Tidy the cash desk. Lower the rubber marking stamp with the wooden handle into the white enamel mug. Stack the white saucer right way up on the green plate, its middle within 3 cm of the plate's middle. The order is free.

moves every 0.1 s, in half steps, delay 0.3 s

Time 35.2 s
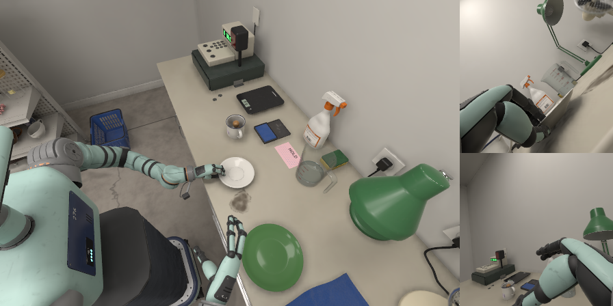C555 R491611278467538587577457548080t513490603i518589604m503590605e468658181 L491682354574565518436576485000t513473603i517462604m504461604e379684379

L516444507500506496500
L523430508501510492500t504470484i497521487e536468533
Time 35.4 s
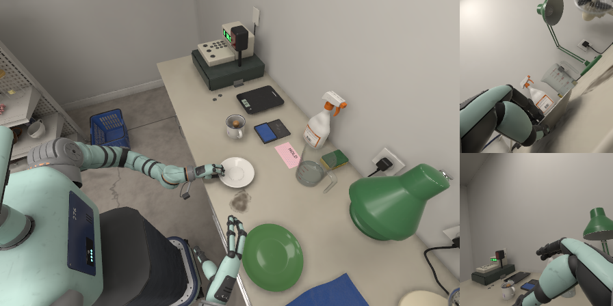C555 R491611278467538587577457548080t513490603i518589604m503590605e468658181 L491682354574565518436576485000t513472603i517463603m502462604e380684379

L523418503502512490500i497522486m501513492e536460538
L521414496501514487500e538460532
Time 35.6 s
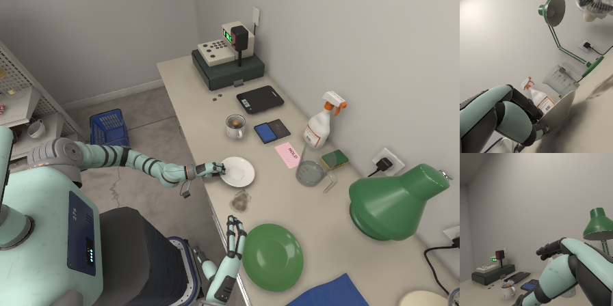C555 R491611278467538587577457548080t513490603i518589604m503590605e468658181 L492678355574565517437576485000t513471603i517462603m503462604e381683380

L523428467500514489500
L525454434501514494500
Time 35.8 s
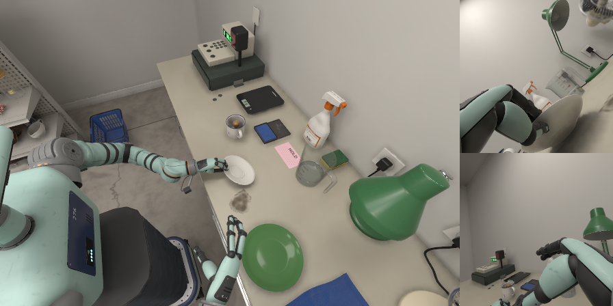C555 R491611278467538587577457548080t513490603i518589604m503590605e468658181 L495671355576563515438578488000t513470603i518462604m504462605e385679384

L528476416501514498500
L529494410500516500500e558500467
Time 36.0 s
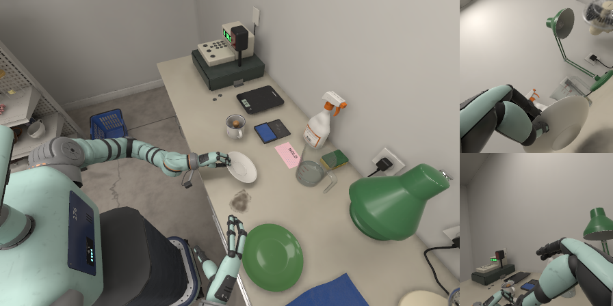C555 R491611278467538587577457548080t513490603i518589604m503590605e468658181 L499660354580559510442581492000t513470602i517462604m504462605e392674387

L529498410500518500500
L528500412500520500500
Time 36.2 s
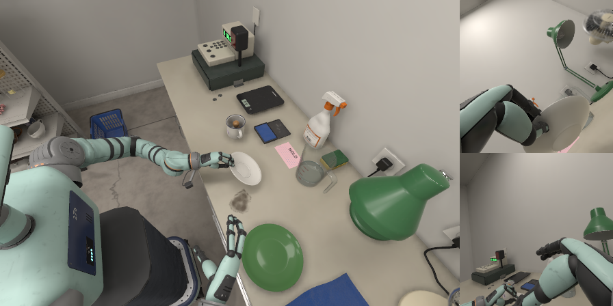C555 R491611278467538587577457548080t513490603i518589604m503590605e468658181 L501657348581558507443582495000t513470602i517462604m504462605e395674386

L526500411500522500500
L526500411500524500500t503471485m501514490e551484472
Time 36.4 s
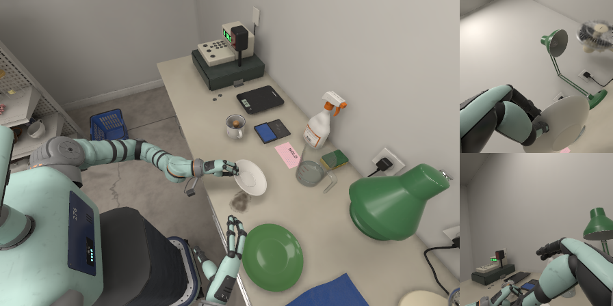C555 R491611278467538587577457548080t513490603i518589604m503590605e468658181 L505656338581558502442581498000t513470602i517462604m504462605e402675382

L528500412499524502500e553478473
L530500413499524502500e554478467
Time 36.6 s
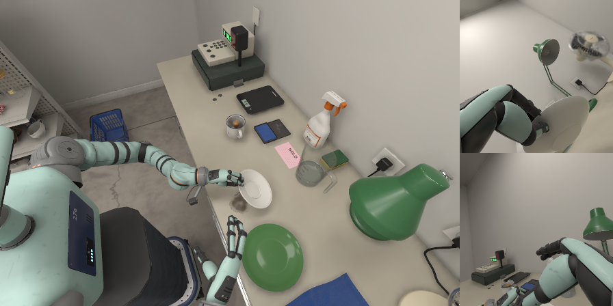C555 R491612278467538587577457548080t513490603i518589604m503590605e468658181 L509657328581558497442581503000t513470602i517462604m504462605e407675378

L528500412500522500500e552480462
L528500412500520500500
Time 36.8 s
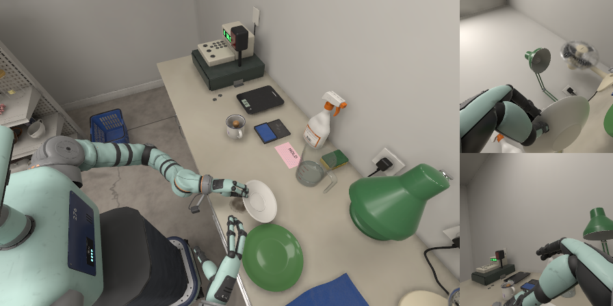C555 R491611278467538587577457548080t513490603i518589604m503590605e468658181 L513657315580559488442581509000t513470603i517462604m504462605e416672373

L526498415499518502500
L523498423499516502500
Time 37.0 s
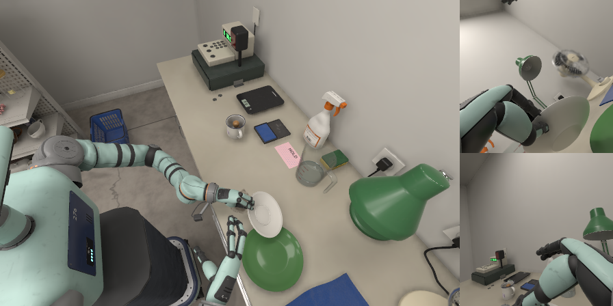C555 R491612278467538587577457548080t513490603i518589604m503590605e468658181 L517658305578559481442581514000t513470603i517462604m504462605e422670368

L517498436500514500500
L514498449500510500500
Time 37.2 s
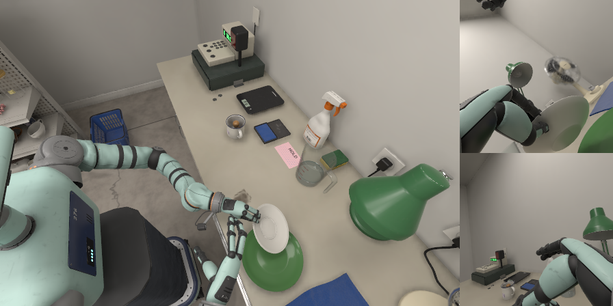C555 R491612278467538587577457548080t513490603i518589604m503590605e468658181 L519658298577559477443580517000t513470603i517462604m504462605e425669366

L508498473
hold
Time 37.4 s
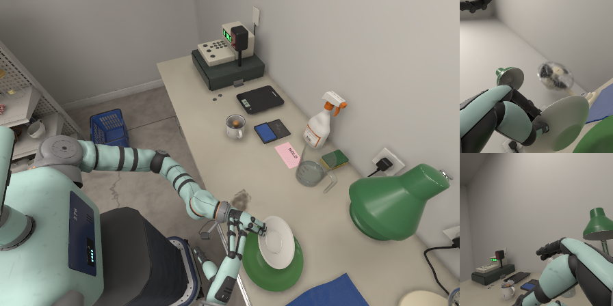C555 R491612278467538587577457548080t513490603i518589604m503590605e468658181 L523658288575560472443580521000t513470603i517462604m504462605e429667360

hold
hold
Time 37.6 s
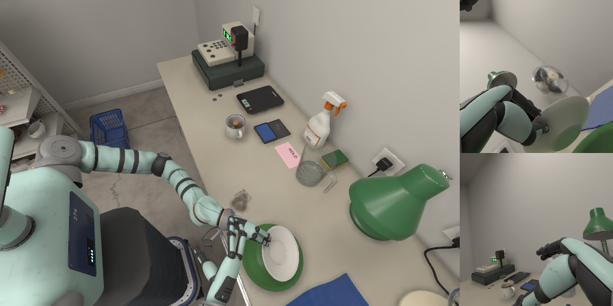C555 R491612278467538587577457548080t513490603i518589604m503590605e468658181 L525658282574560470444580523000t513470603i517462604m504462605e432666356

L497512501500500500500
L496528500501500503500e496504498
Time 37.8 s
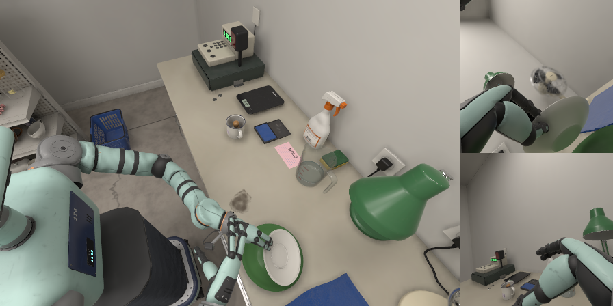C555 R491612278467538587577457548080t513490603i518589604m503590605e468658181 L525659281574560469444580523000t513470603i517462604m504462605e432666355

L490536502502500505500
L487536505504500506500
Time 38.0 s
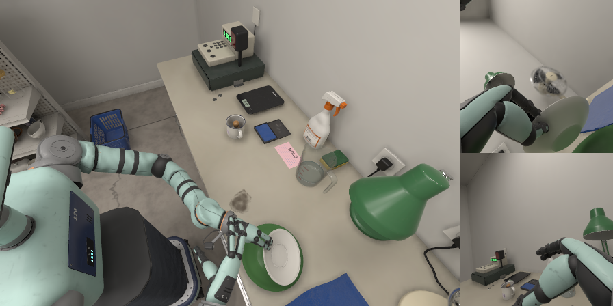C555 R491611278467538587577457548080t513490603i518589604m503590605e468658181 L525659281574560469444580523000t513470603i517462604m504462605e432666355

L483536508503500508500m501515489
L483536508503500508500
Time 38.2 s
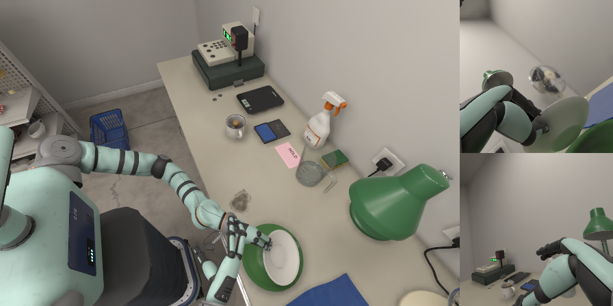C555 R491611278467538587577457548080t513490603i518589604m503590605e468658181 L525662281573561470443579524000t513470603i517462604m504462605e432666355

L483536508503500508500
L486534507502500505500
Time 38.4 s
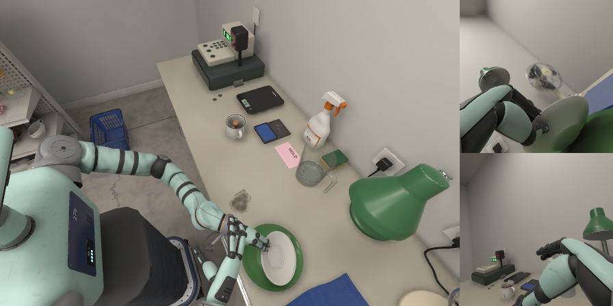C555 R491612278467538587577457548080t513490603i518589604m503590605e468658181 L524667282571564471441577525000t513470603i517462604m504462605e430667356

L487530505502500505500i497520487m501514490
L488526503
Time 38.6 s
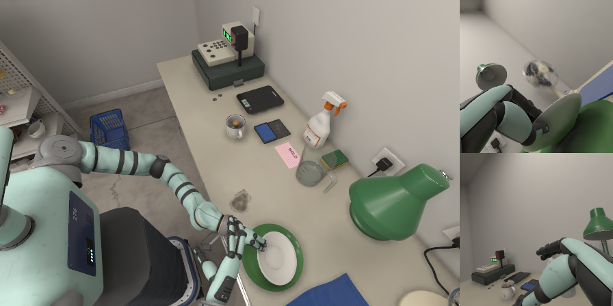C555 R491611278467538587577457548080t513490603i518589604m503590605e468658181 L522671282569566471439575525000t513471603i517462604m504463605e429669356

L489520504
L492514503t503468483i497518488
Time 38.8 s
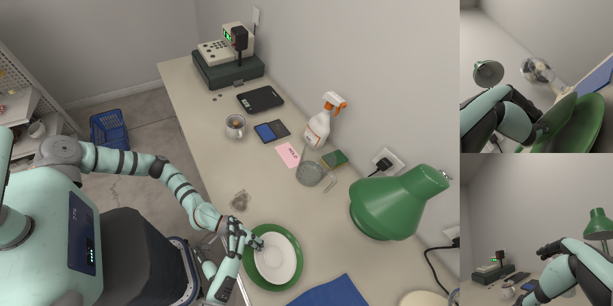C555 R491612278467538587577457548080t513490603i518589604m503590605e468658181 L520676283567568472437573526000t513472603i517463604m504463604e427671357

L495506502
L497502501501500503500
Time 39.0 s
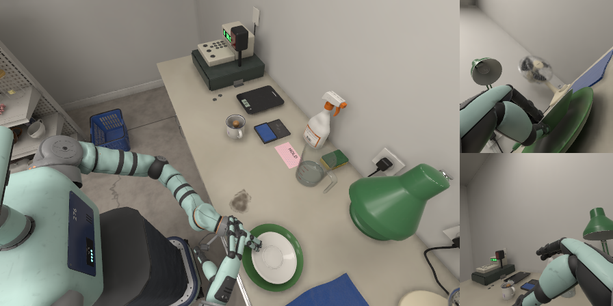C555 R491611278467538587577457548080t513490603i518589604m503590605e468658181 L519679283567569472436572526000t513473603i517464603m504463604e425673357

hold
Li497517490
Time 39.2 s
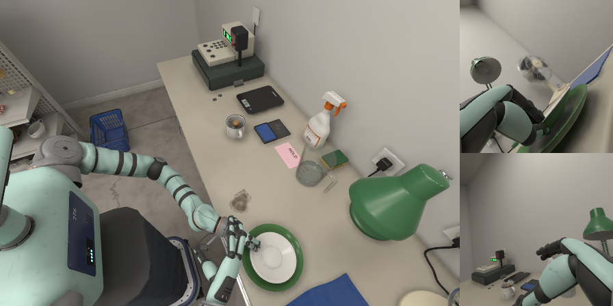C555 R491611278467538587577457548080t513490603i518589604m503590605e468658181 L519681284567569472437573526000t513473604i517464603m504463604e425673357

Lt501474489i498513493m501510493
L497500501499500502500t500491498i499505498m500504498
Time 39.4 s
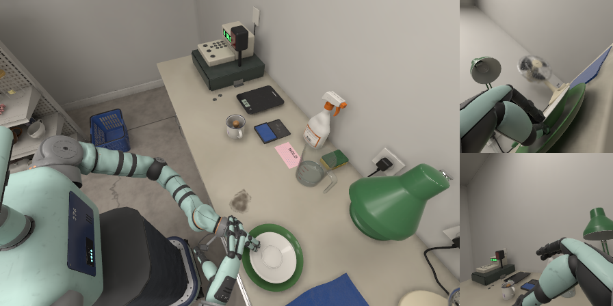C555 R491611278467538587577457548080t513490603i518589604m503590605e468658181 L519681284567569472436572527000t513473604i517464603m504463604e425673357

Lt500501500i500499500m500499500
Lt500501500i501497501m500499500
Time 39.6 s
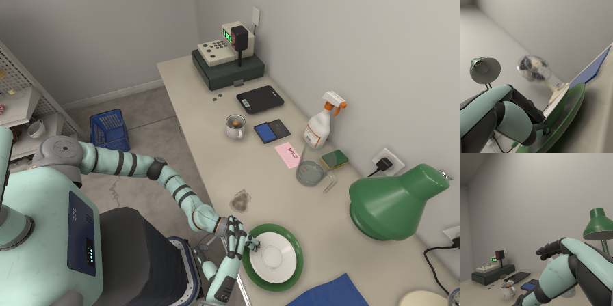C555 R491611278467538587577457548080t513490603i518589604m503590605e468658181 L519681284567569473436572527000t513473604i517464603m504463604e425673357

Lt501501499i501497500m500498500
Lt500501499i501494501m500497500
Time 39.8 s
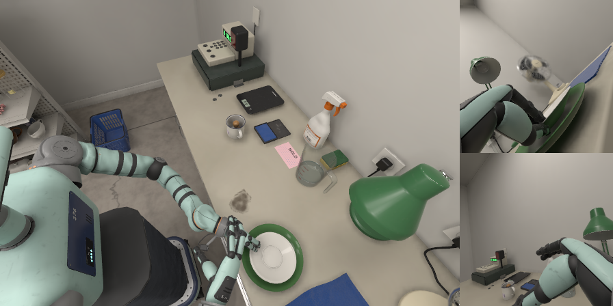C555 R491612278467538587577457548080t513490603i518589604m503590605e468658181 L519681284567569472436572527000t513475604i517464603m503463604e425673357

Lt500503499i501489500m500492500
Lt500506500i502480500m500484501
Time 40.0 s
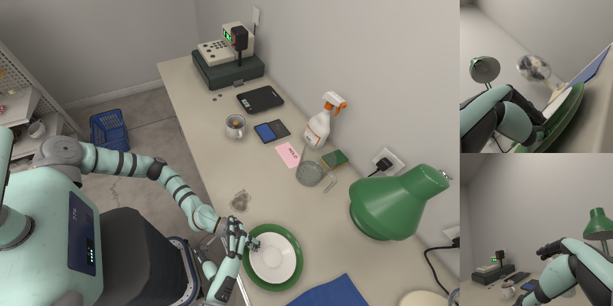C555 R491612278467538587577457548080t513490603i518589604m503590605e468658181 L519681284567569472436572527001t513476604i517464603m504462604e425673357

Li500483500
Lt500503501i500489501
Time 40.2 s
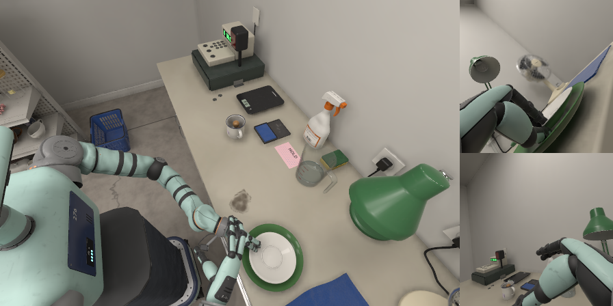C555 R491612278467538587577457548080t513490603i518589604m503590605e468658181 L519681284566570472436572527003t513478604i517464603m503461604e425673357

L497496503
L489494506
